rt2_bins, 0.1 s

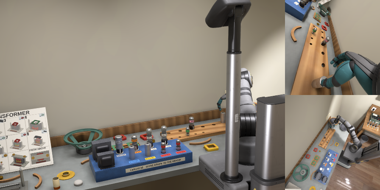R 554 -192 126, 0 0 -100, 61 79 0, 52, tips 13 7 105, 18 71 106, 3 72 106. Base. Camera -1118 843 793, 92 -29 -28, -31 -95 -5

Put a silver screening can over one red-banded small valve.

0 128 127 124 128 128 128 91 128 128 128 128 128 128 128 128 128 128 128 128
